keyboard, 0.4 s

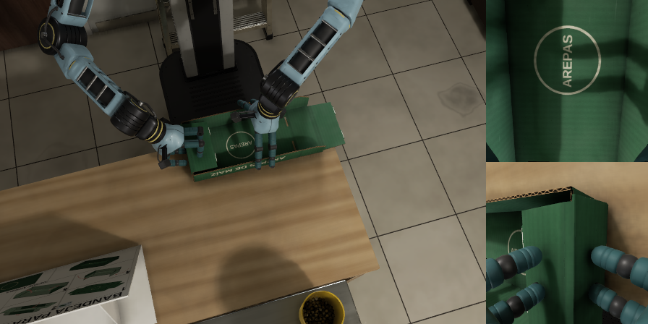R -125 1120 447, 60 79 -10, -79 57 -21, 36, tips 19 -26 111, 19 26 110, -19 26 110, -19 -27 111. L 28 1117 502, -24 97 -7, -25 1 97, 112, tips 18 94 113, 19 -94 113, -19 -95 113, -19 94 113. Base. Camera 1165, 0 93 36, 100 0 0

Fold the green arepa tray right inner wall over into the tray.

R> d3 f7 s16 k8 e1 j13 x1
